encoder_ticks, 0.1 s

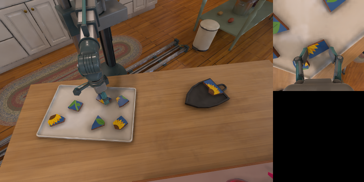R joints 27 87 79 79 0 -88 -114, 599 -280 24, 0 0 -100, -100 6 0, 64. Torso joints 588. Camera 1006 -381 627, -45 35 -82, 62 78 -1
2356,3043,79,79,2051,1052,756,64,588

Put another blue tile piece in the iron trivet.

2356,3047,79,79,2051,1048,756,54,588
